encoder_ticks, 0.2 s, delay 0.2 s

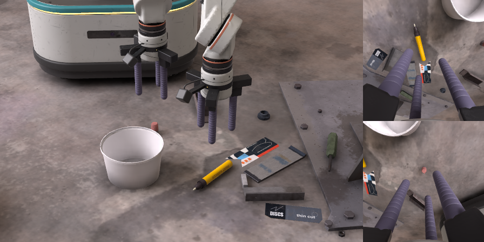R joints 101 -11 41 88 -59 -47 89, 482 112 133, 1 0 -100, 16 -99 0, 60. L joints 106 5 6 77 -5 -35 -27, 660 247 128, 1 0 -100, -70 -71 0, 66. Torso joints 164. Camera 1796 113 888, -84 4 -54, 5 100 0
3199,1919,2514,3050,1371,1511,3064,60,3257,2108,2112,2919,1991,1655,1740,66,164

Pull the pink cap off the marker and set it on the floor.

3217,1926,2525,3063,1389,1498,3061,60,3278,2110,2113,2932,1995,1639,1744,66,164
